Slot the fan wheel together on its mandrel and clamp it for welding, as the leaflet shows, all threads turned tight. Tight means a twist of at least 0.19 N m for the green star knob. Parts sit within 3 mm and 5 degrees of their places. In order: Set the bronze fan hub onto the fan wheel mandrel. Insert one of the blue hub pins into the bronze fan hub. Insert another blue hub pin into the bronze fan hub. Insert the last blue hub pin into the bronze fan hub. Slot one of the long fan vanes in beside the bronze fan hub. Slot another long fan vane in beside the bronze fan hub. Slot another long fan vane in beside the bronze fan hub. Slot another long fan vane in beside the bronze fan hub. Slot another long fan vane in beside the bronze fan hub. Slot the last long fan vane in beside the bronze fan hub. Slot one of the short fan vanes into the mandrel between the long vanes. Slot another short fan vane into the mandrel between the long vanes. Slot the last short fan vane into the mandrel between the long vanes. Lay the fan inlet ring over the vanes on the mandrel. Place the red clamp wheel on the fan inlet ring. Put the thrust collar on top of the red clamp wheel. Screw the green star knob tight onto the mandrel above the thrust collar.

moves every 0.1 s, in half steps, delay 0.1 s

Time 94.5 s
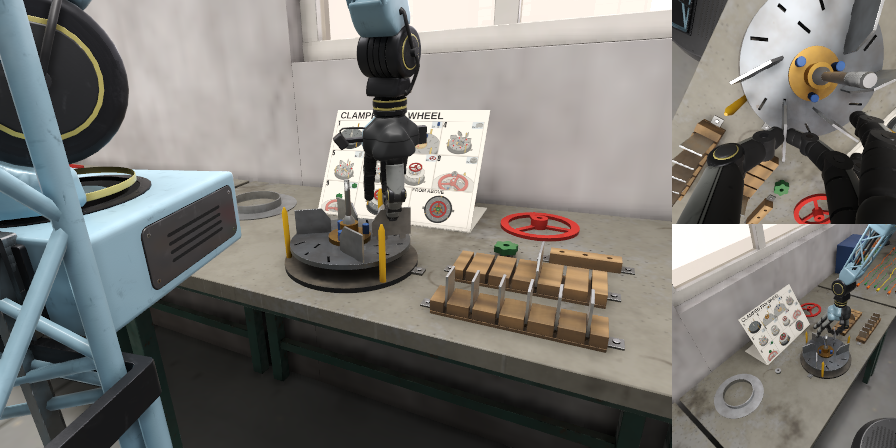C520 R520568450500600506495494600000t500489675i530594676m500510677r470607671e488398398

R500502500500500500500
hold
hold
hold
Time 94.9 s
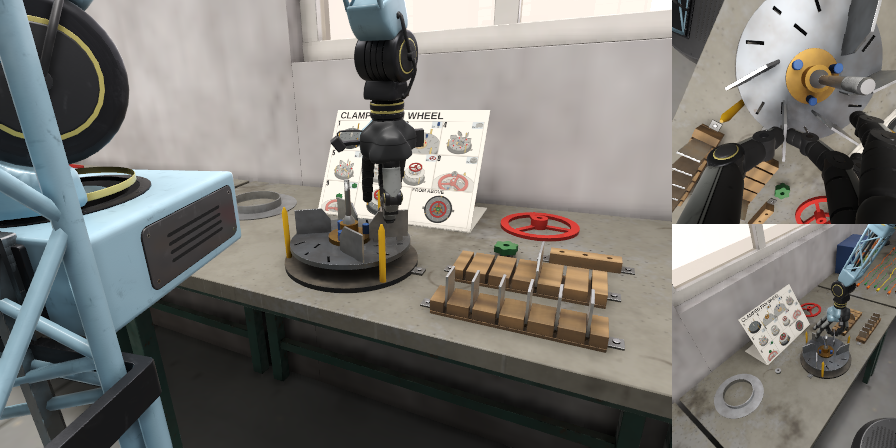C520 R520568450500600506495494600000t500489675i530594676m500510677r470607671e488398399

R501502498
R498506499
R500506500
R500506500
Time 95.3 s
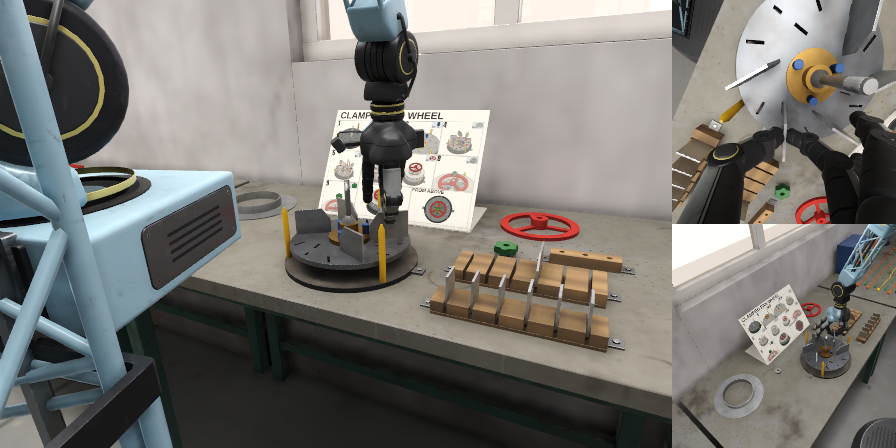C520 R520569450500600506495494600000t500489675i530594676m500510677r470607671e489399399

R500504500
R500506500
R500506500
R500508500
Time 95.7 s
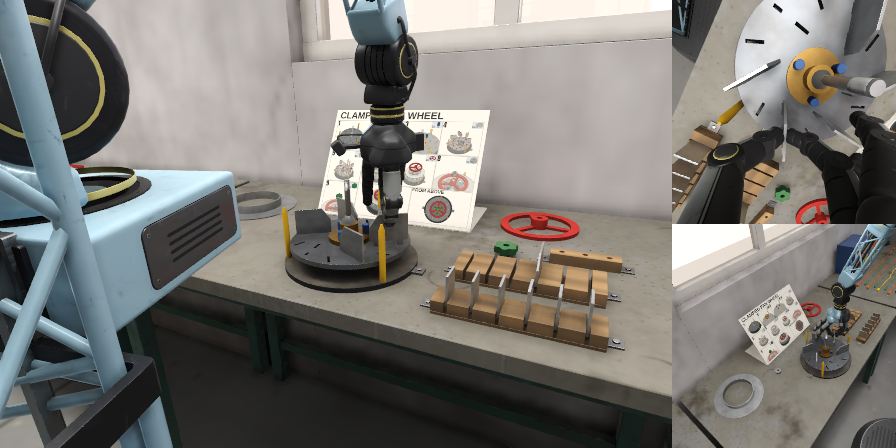C520 R520570450500600506495494600000t500489675i530594676m500510677r470607671e489399400

R500508500
R500508500
R500506500
R498504499
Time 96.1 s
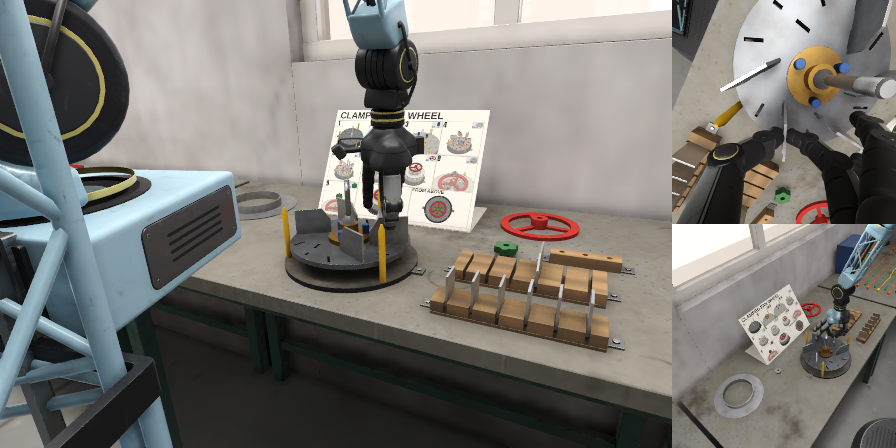C520 R520572450500600506495494600000t500489675i530594676m500510677r470607671e490400401

hold
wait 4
R500502500
hold
hold
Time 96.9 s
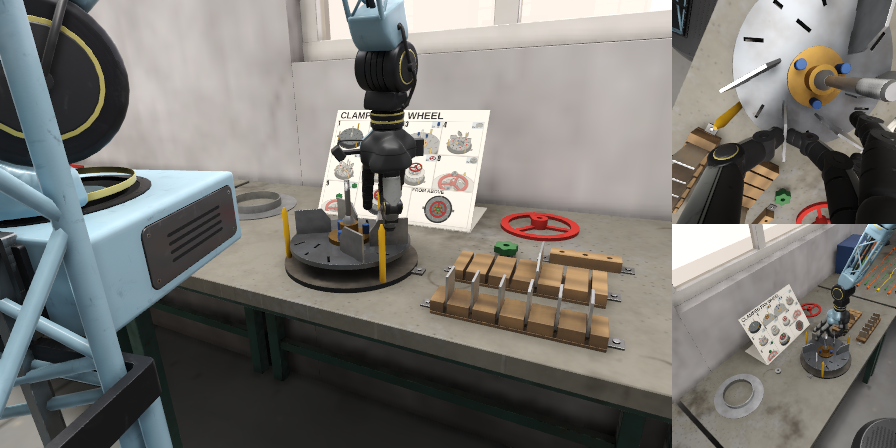C520 R520572450500600506495494600000t500489675i530594676m500510677r470607671e490400401

Rt500509496m500485493r500501500
Rt500500501m500499500
Rt500499500m500501500
Rr500501500
Rt500499499m500500499r500498502
R500502500t500499499m500500499r500499501
